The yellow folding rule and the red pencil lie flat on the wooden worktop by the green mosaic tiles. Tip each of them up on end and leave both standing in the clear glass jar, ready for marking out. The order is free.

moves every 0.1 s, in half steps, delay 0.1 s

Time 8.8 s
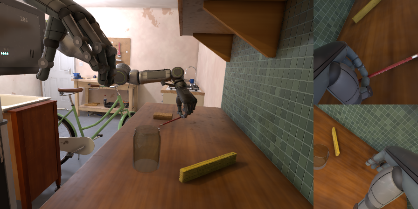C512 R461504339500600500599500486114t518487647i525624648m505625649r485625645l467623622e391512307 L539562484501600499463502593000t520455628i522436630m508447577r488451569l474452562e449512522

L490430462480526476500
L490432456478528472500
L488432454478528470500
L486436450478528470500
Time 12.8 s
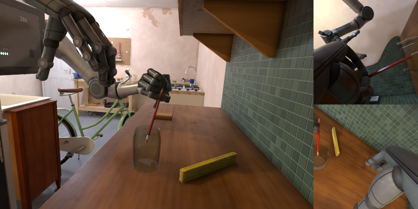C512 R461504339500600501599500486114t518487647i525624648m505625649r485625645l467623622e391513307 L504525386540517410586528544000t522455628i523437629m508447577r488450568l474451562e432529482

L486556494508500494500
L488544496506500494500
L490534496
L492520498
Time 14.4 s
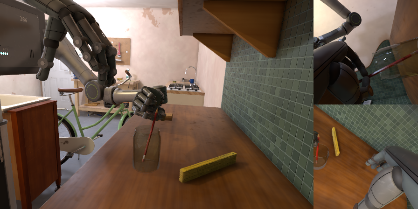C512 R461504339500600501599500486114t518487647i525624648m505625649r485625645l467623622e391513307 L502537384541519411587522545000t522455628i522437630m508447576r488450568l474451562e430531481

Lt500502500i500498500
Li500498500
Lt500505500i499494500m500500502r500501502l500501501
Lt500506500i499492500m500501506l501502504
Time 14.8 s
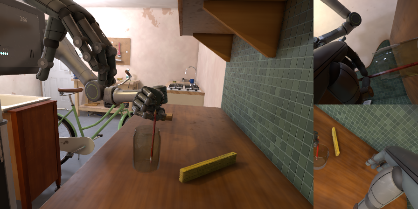C512 R461504339500600501599500486114t518487647i525624648m505625649r485625645l467623622e391513307 L502537384541519411587522545000t522457628i522434630m508447576r488450568l474451562e430531481

Lt499504500i499494500m500501508r501503504l500500504
Lt499501500m500501507r501503504l500500504
Lm500501504r500502504l500500503
Lm500500503
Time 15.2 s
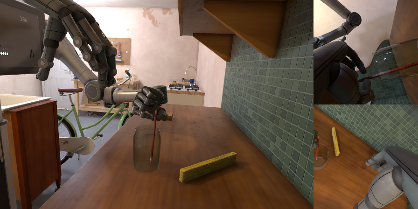C512 R461504339500600501599500486114t518487647i525624648m505625649r485625645l467623622e391513307 L502537384541519411587522545006t521462628i521427630m508448585r489453573l474452566e430531481

L494490514t500503500i500497500r500500502l500500502
L490476530t500505500i499495500m500499502r500500502
L487462556r500499502l501501501
L483454578498502500500r500498503l501502502
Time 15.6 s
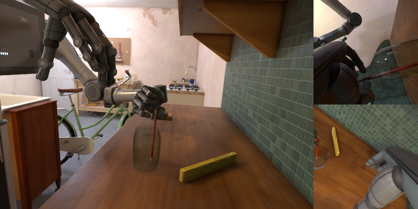C512 R461504339500600501599500486114t518487647i525624648m505625649r485625645l467623622e391513307 L501535386541519411587522545010t521464628i521424630m508448588r489454576l474452569e429532482

L483454600498502502500r500499501l501501501
L489458616498504502500r500499501
L495464626498506504500
L503472632498508504500
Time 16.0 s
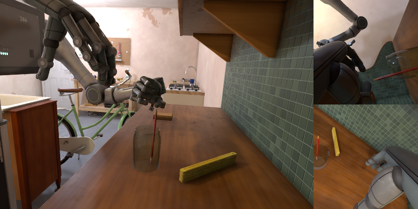C512 R461504339500600501599500486114t518487647i525624648m505625649r485625645l467623622e391513307 L499528403540519410587523544014t521466628i520422630m508448588r489452578l475453571e428538495

L507476626
L509478616496506502500
L507482588
L504488552
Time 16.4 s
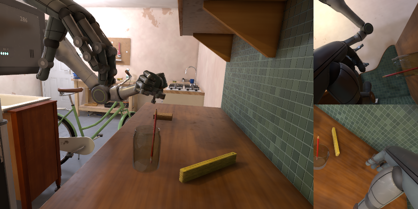C512 R461504339500600501599500486114t518487647i525624648m505625649r485625645l467623622e391513307 L500524420537519409588525541014t521467628i520422630m508448588r489452578l475453571e430538506

hold
L500498506500502500500
hold
hold
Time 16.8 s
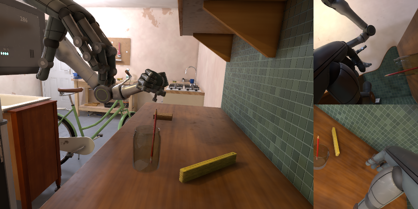C512 R461504339500600500599500486114t518487647i525624648m505625649r485625645l467623622e391512307 L501523427536518408588525540014t521467628i520422630m508448588r489452578l475453571e431537511

L498498504
hold
hold
hold
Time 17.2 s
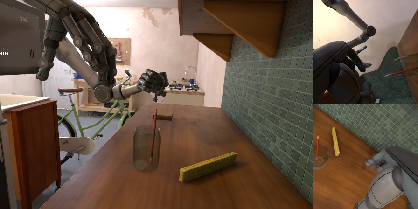C512 R461504339500600500599500486114t518487647i525624648m505625649r485625645l467623622e391513307 L501523427535518408588525539014t521467628i520422630m508448588r489452578l475453571e431537511

Ri501500500r500490501l500498501
Ri502500500m501500500r500456495l502476508
Ri503500500m502500500r502428464l506440497
Rm502500500r503441441l509429464
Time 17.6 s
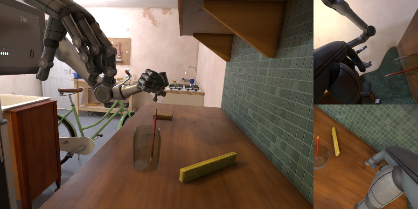C512 R461504339500600501599500486114t518487647i527624649m505625649r485591643l468605629e391513307 L501523427535518408588525539014t521467628i520422630m508448588r489452578l475453571e431537511

Rm502500500r502474446l506456443
Rl502488459
Rl500501482
Rr501500497l500501496
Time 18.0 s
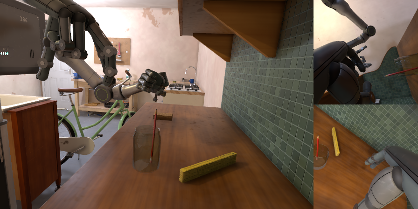C512 R461504339500600500599500486114t518487647i528624648m508625649r488547581l475546575e391513307 L501523427535518408588525539014t521467628i520422630m508448588r489452578l475453571e431537511

R514504504502504498500t500503501i500494501m500497500l500501497
R542516508508510494500t500507501i500491501m500493500
R574532511514518492500t500509501i500489500m500490500
R600546513518524492500t500510500i500490500m500490500
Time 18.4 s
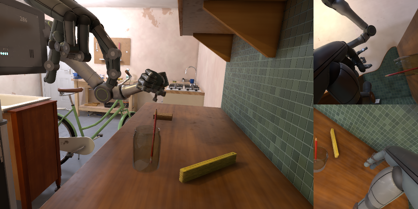C512 R465505340502600503598499483107t518493648i528616650m508619649r489547579l474547571e392514308 L501523427535518408588525539014t521467628i520422630m508448588r489452578l475453571e431537511

R614556513516528494500t500510500i500490500m500490500
R620562513514530496500t500510500i500490500m500490500
R620564515510532500500t500510500i500490500m500489500
R618566519508534504500t500511500i500490500m500489500
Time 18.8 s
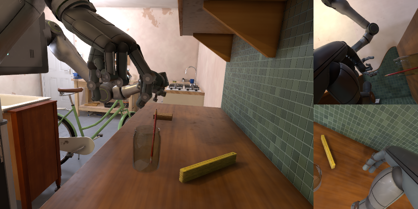C512 R484515342505599512595499468080t518506648i528602649m508606649r489547579l474547571e399522321 L501523427535519408588525539014t521467628i520422630m508448588r489452578l475453571e431537511

R618566525504536508500t500510500i500490500m500489500
R616566535500538512500t500510500i500490500m500490500
R614564545498540516500t500510500i500495500m500490500
R611562555494540518500t500509500i500494500m500495500
